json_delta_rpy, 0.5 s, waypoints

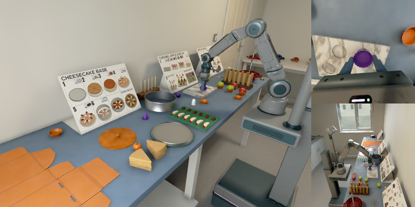R 530 46 58, -1 0 -100, -25 97 0, 58. Base. Camera -93 1345 544, 59 -69 -42, -75 -66 3

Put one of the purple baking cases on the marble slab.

{"arm": {"position": {"x": 0.2, "y": 0.5, "z": -17.0}, "rotation": {"roll": 0.1, "pitch": -0.2, "yaw": -0.6}, "grip": 0.48}}
